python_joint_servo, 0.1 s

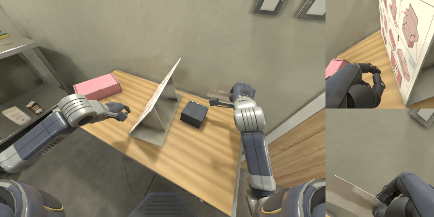R joints 60 28 -59 124 -10 -72 32, 525 -319 981, 56 -22 -80, 73 -33 60, 0, tips 15 43 123, 21 53 126, 4 54 125, -13 48 122, -27 50 110. L joints 64 65 -78 126 49 -86 42, 427 187 913, 0 0 -100, -98 18 0, 0, tips 33 -78 94, 28 -110 121, 5 -40 64, -10 -38 59, -22 -37 55. Torso joints 507. Base. Head 0 49. Camera 111 0 1365, 66 0 -75, 0 -100 0
right.servo_j([1.048, 0.486, -1.021, 2.163, -0.170, -1.249, 0.566])
right.gripper.move(0.000)
right.move_thumb(0.015, 0.043, 0.123)
right.move_index(0.021, 0.053, 0.126)
right.move_middle(0.004, 0.054, 0.125)
right.move_ring(-0.013, 0.048, 0.122)
right.move_little(-0.027, 0.050, 0.110)
left.servo_j([1.113, 1.138, -1.367, 2.201, 0.863, -1.505, 0.727])
left.gripper.move(0.000)
left.move_thumb(0.033, -0.078, 0.094)
left.move_index(0.028, -0.110, 0.121)
left.move_middle(0.005, -0.040, 0.064)
left.move_ring(-0.010, -0.038, 0.059)
left.move_little(-0.022, -0.037, 0.055)
torso.move(0.507)
base.move(0.000, 0.000, 0.000)
head.move(-0.001, 0.852)

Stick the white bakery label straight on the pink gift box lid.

right.servo_j([0.939, 0.563, -1.011, 2.146, -0.283, -1.427, 0.668])
right.move_thumb(0.017, 0.053, 0.119)
right.move_index(0.020, 0.046, 0.123)
right.move_middle(0.004, 0.049, 0.124)
left.servo_j([1.113, 1.139, -1.364, 2.202, 0.865, -1.506, 0.727])
left.move_middle(0.005, -0.040, 0.063)
left.move_little(-0.021, -0.037, 0.055)
